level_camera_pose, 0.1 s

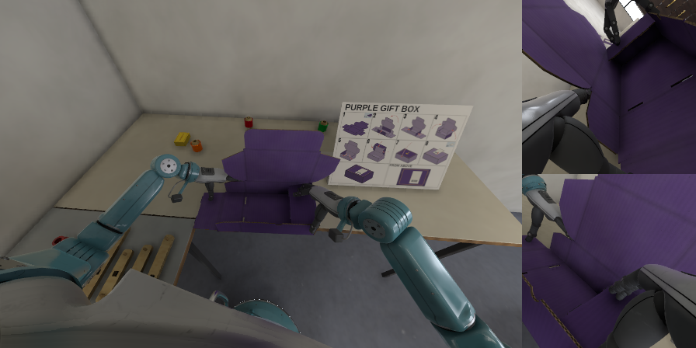R 132 478 255, -33 94 5, -27 -15 95, 96, tips 15 -12 123, 22 106 124, 5 107 125. L -129 531 367, 21 97 7, -92 22 -31, 96, tips 23 16 121, 27 -143 98, 4 -154 102. Base. Head 17 50. Camera 1335, 0 77 64, 100 0 0
R533619314467594505473485595096t500500500i500500500m500500500 L468633342521597507408522469096t500500500i500500500m500500500 B500500500 E500500

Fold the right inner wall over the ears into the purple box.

R533621314482598498473497596096t501500500m500498501 L468635341524597508408525471096t498495502i503499499m500501501
